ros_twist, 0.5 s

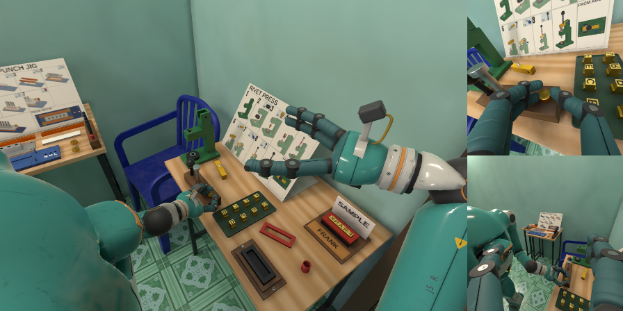R 400 -148 453, -22 97 -7, 97 23 3, 126, tips 0 -75 146, 12 74 147, -12 74 147. L 468 117 59, 89 18 -42, 5 -95 -30, 12, tips 0 16 144, 12 -11 145, -12 -15 146. Base. Camera 130 -312 670, 56 54 -63, 70 -72 0

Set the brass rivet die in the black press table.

right_twist: {linear: {x: 0.000, y: 0.000, z: 0.000}, angular: {x: 0.00, y: 0.00, z: 0.00}}
right_gripper: {position: 0.126}
right_thumb: {thumb_x: 0.000, thumb_y: 0.000, thumb_z: 0.000}
right_index: {index_x: 0.000, index_y: 0.000, index_z: 0.000}
right_middle: {middle_x: 0.000, middle_y: 0.000, middle_z: 0.000}
left_twist: {linear: {x: 0.000, y: 0.000, z: 0.026}, angular: {x: 0.00, y: 0.00, z: 0.00}}
left_gripper: {position: 0.000}
left_thumb: {thumb_x: 0.000, thumb_y: -0.004, thumb_z: -0.001}
left_index: {index_x: 0.000, index_y: 0.006, index_z: -0.002}
left_middle: {middle_x: 0.000, middle_y: 0.011, middle_z: -0.003}
cmd_vel: {linear: {x: 0.000, y: 0.000}, angular: {z: 0.000}}
